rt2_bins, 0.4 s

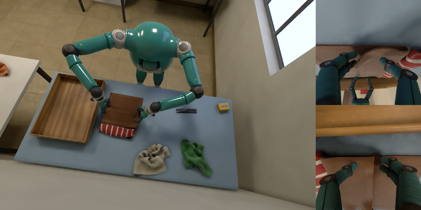R 503 -276 31, 6 7 -100, -100 -1 -6, 52, tips 0 -35 145, 12 35 146, -12 34 147. L 530 -32 34, 6 -53 -84, 100 -1 8, 53, tips 0 36 145, 12 -34 146, -12 -34 146. Base. Camera 864 63 1117, -38 5 -92, -12 99 10

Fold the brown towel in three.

0 120 128 130 127 137 128 150 128 128 128 128 127 128 128 128 128 120 128 129 136 137 128 150 128 128 128 128 128 128 128 128 128 128 128 128
